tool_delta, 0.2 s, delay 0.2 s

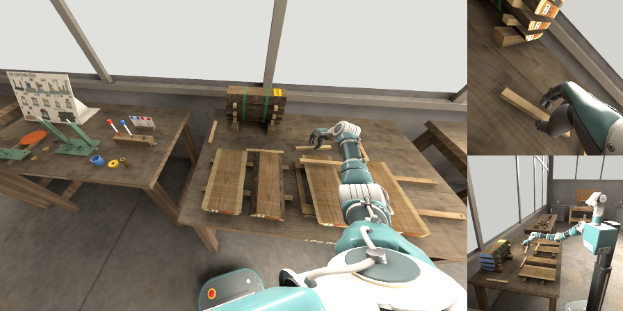R 437 616 589, 1 100 3, -4 -3 100, 28, tips 15 25 125, 24 68 125, 6 68 126, -10 40 66, -21 40 59. Base. Head -15 50. Camera 649, 0 77 64, 100 0 0

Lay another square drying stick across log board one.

R502500520500499501472t500515497i500490499m500489498r500500498l500500498 B500500500 E500500
